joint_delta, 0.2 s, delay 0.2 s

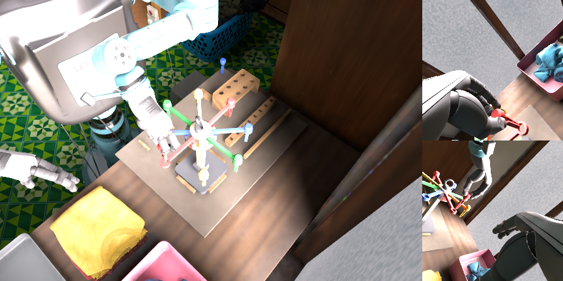R joints 59 86 -33 124 101 -50 -3, 447 -283 353, 26 22 -94, 72 61 34, 96, tips 15 -12 123, 21 106 124, 4 106 125. L joints 107 2 -81 85 61 -98 82, 522 -49 341, 3 3 -100, -100 -7 -3, 15, tips 16 -32 124, 21 -62 125, 4 -62 125. Torso joints 321. Base. Camera 879 -238 991, -37 37 -85, 68 73 2

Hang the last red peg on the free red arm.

Rm500500500 L466506479522471515523486t499487496i499507498m501507497 B500500500
